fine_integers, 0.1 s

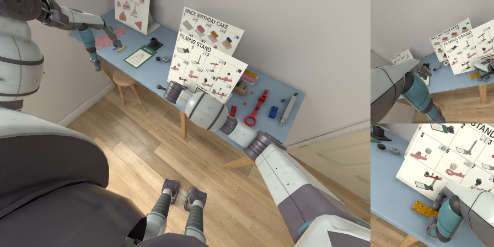R 611 182 4, 3 8 -100, 96 -28 1, 11, tips 24 37 132, 26 81 136, 8 55 93. L 493 449 346, 0 0 -100, -100 0 0, 119, tips 21 14 152, 30 -130 154, 6 -130 154. Base. Camera 161 18 679, 39 13 -91, 31 -95 0
61133,18197,363,-24742,-18577,-1137,1067,2388,3666,13203,2604,8094,13560,829,5451,9264,49260,44881,34587,22216,-22208,0,11900,2139,1351,15194,2994,-12960,15360,579,-13011,15448,0,0,0

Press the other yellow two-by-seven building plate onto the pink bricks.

61258,18127,361,-24753,-18560,-1107,1123,2391,3561,13404,2609,7980,13543,806,5478,9248,49318,44885,34555,22200,-22193,-14,11900,2137,1351,15194,2995,-12958,15360,579,-13010,15448,6,8,-1
